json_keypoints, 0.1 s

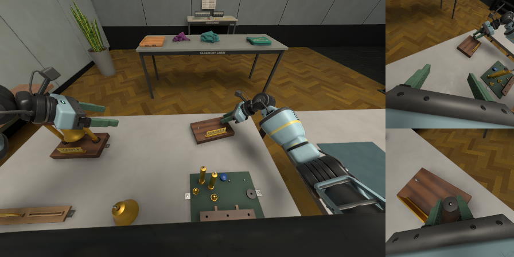R 664 -198 889, 34 59 -74, 87 -50 0, 35. L 489 262 1085, 53 -55 -65, -72 -70 1, 90. Base. Camera 164 -3 1367, 67 -3 -74, -4 -100 0
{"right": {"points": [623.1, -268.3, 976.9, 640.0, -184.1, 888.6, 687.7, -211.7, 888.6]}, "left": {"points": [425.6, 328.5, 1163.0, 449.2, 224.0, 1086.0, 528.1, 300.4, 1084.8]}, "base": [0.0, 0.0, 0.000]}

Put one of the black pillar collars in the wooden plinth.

{"right": {"points": [623.1, -267.3, 968.8, 642.0, -184.2, 880.6, 685.7, -209.5, 880.6]}, "left": {"points": [425.5, 328.3, 1163.1, 449.1, 223.8, 1086.1, 528.0, 300.2, 1084.9]}, "base": [-0.2, 0.1, 0.000]}
